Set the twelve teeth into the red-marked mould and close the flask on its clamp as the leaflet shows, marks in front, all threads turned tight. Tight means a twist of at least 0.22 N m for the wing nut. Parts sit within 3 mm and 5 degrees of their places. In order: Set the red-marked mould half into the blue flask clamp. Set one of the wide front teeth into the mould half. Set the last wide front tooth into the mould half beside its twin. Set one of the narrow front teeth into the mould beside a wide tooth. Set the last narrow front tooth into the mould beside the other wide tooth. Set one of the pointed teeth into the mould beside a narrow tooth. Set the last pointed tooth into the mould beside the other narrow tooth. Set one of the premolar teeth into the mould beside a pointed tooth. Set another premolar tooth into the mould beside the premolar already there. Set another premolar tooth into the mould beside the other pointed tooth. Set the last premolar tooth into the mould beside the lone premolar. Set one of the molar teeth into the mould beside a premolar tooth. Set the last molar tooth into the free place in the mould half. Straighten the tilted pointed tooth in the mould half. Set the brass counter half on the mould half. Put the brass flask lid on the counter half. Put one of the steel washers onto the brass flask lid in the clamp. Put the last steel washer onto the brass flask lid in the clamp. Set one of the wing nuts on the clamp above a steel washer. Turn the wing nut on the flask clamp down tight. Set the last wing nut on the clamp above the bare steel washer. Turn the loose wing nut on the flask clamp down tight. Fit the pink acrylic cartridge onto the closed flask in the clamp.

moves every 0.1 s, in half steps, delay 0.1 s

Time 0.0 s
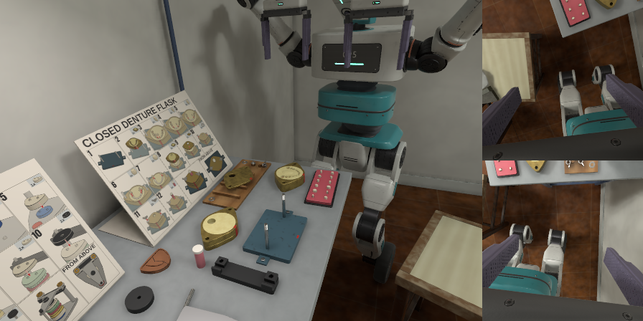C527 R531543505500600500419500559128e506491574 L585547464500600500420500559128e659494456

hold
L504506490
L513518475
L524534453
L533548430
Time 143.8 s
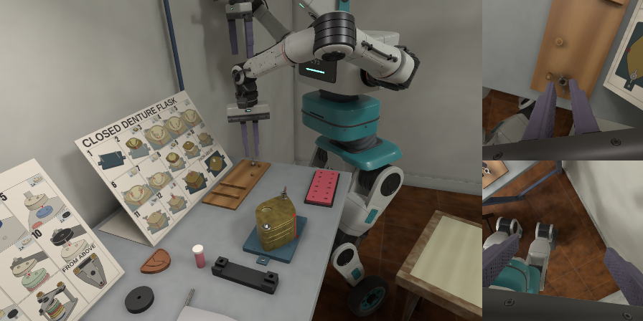C527 R495542545500600500458500591128e510500614 L497613473501600500400501500020e546520422

hold
hold
L500510498500500500493
L502522500
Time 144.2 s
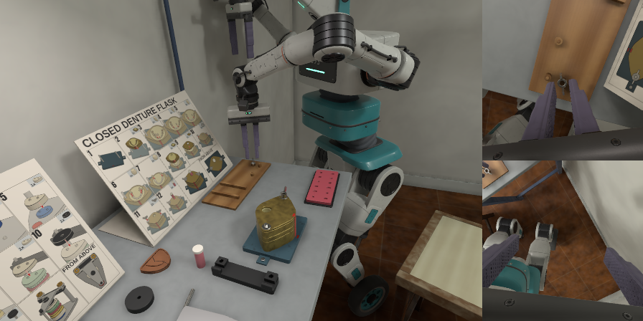C527 R495542545500600500458500591128e510500614 L497614473500600500400500500020e546520422

L502524500
L500518500
L500510500500502500486
hold
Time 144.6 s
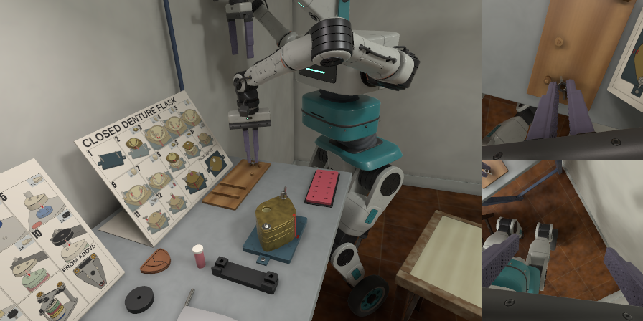C527 R495542545500600500458500591128e510500614 L497618473500600500400500500003e545522422

hold
L500498500
L500484500
L500464496
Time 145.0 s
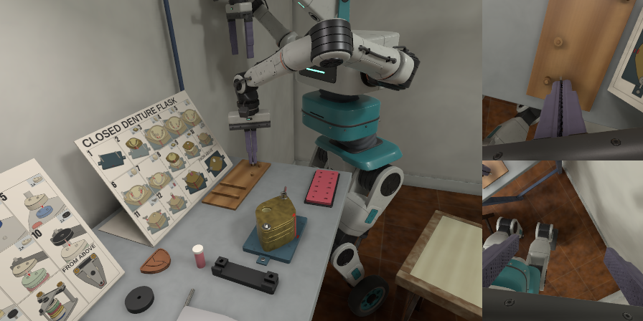C527 R495542545500600500458500591128e510500614 L497618473500600500400500501003e545522422

L501444480
L502430460e537470478
L503434428e550474462
L507448400e558488451
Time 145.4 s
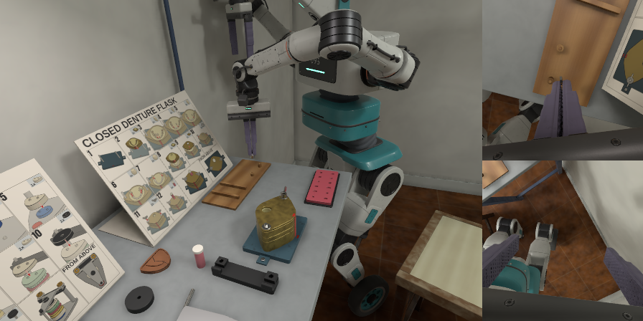C527 R495543545500600500458500591128e510500614 L498605466499600500400499501003e553516416

L508464386e559500447
L508476380e556508451
L506486378e552514456
L506492380e548518462
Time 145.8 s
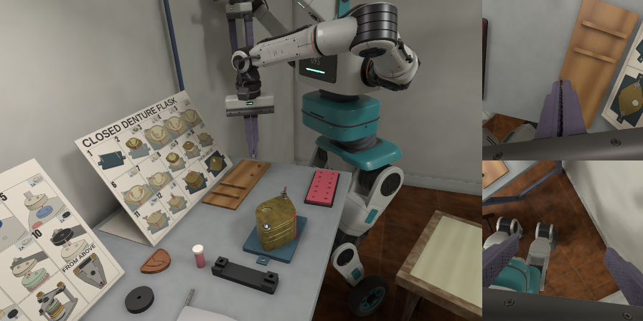C527 R495542545500600500458500591128e510500614 L499597438500600500400500501003e566518405

L508496378e542518468
L508500378e535516474
L506502378
L506502378
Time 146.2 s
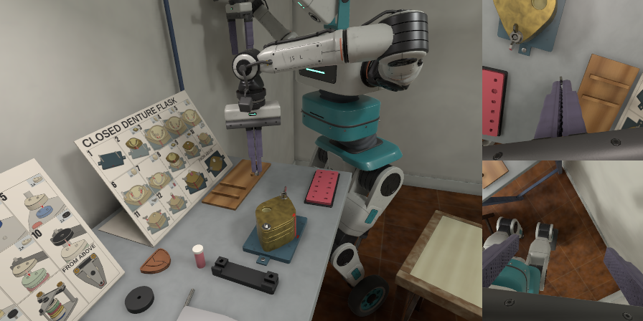C527 R495542545500600500458500591128e510500614 L501597414500600500400500501003e575522398

L506502378
L508502380e506518490
L505502390e498514496
L505504406e490512500
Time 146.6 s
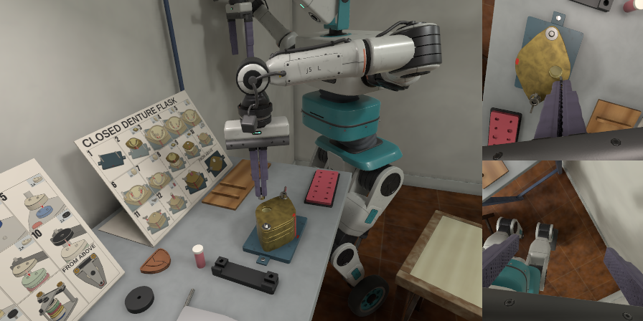C527 R495542545500600500458500591128e510500614 L502597384500600501400500501003e576527396

L503508432
L502508458
L499504480
hold
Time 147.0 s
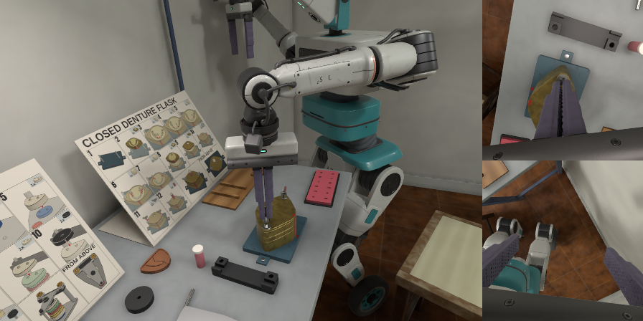C527 R495542545500600500458500591128e510500614 L503599374500600500400500501003e575529396

hold
hold
L500504502
L500510502
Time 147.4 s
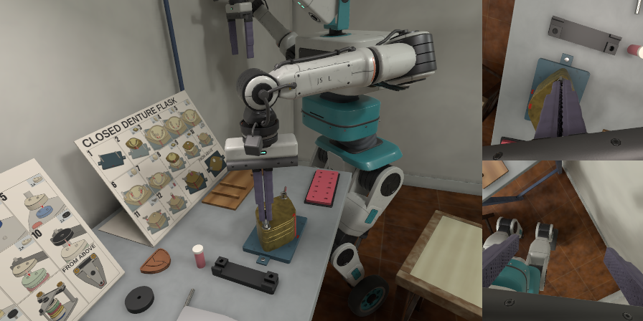C527 R495542545500600500458500591128e510500614 L503599374500600500400500501003e575529396

L500512502
L500508500
L500504500
hold
hold
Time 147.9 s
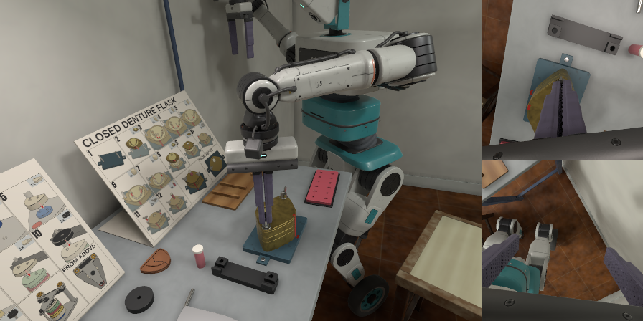C527 R495542545500600500458500591128e510500614 L503600374500600500400500501003e575530396

L500504500500528500500
L500504500500558500500
L500504500500586500500e500504498
L500502500500606500500
